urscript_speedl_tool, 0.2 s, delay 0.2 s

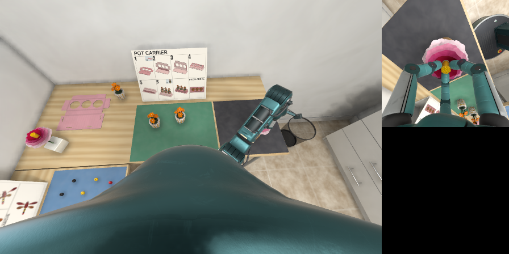R 351 617 347, -1 100 0, -86 -1 -51, 19, tips 0 -17 151, 16 9 150, -15 8 151. Base. Camera 778, 0 89 46, 100 0 0

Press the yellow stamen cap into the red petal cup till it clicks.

speedl(in_tool([0.000, 0.000, -0.123, 0.00, 0.00, 0.00]), a=5)
rq_move(168)
set_thumb([0.000, -0.054, 0.002])
set_index([0.052, 0.027, 0.004])
set_middle([-0.048, 0.027, -0.001])
set_base([0.000, 0.000, 0.00])
